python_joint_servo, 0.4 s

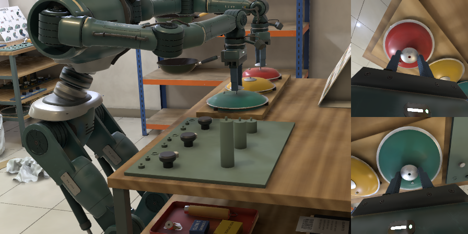R joints 80 -13 -80 60 -105 95 -110, 463 134 83, 1 0 -100, 1 -100 0, 45. L joints 90 74 -95 77 -89 85 -148, 459 523 85, 1 0 -100, 48 -88 0, 45. Torso joints 323. Base. Camera 881 -1473 461, -35 89 -28, 93 35 -6
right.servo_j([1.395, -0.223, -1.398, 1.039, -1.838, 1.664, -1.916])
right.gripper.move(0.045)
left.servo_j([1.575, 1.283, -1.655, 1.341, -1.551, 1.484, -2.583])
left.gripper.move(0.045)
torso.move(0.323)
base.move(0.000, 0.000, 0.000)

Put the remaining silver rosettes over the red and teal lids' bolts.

right.servo_j([1.378, -0.222, -1.410, 1.040, -1.846, 1.649, -1.915])
right.gripper.move(0.037)
left.servo_j([1.553, 1.286, -1.660, 1.345, -1.551, 1.458, -2.581])
left.gripper.move(0.037)
